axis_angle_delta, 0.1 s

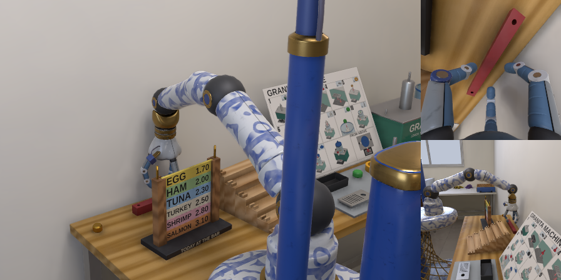R 686 -86 62, 5 1 -100, 100 3 5, 57, tips 0 -37 147, 31 18 146, -31 18 147. Base. Camera -671 797 865, 73 -56 -38, -61 -79 1

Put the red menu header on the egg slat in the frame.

position: 0.2 -0.1 -1.3; rotation: -0.32 -0.35 0.88 1.0; gripper: 5.7; thumb: 0.0 0.1 0.0; index: 0.0 0.0 0.0; middle: 0.0 -0.1 0.0
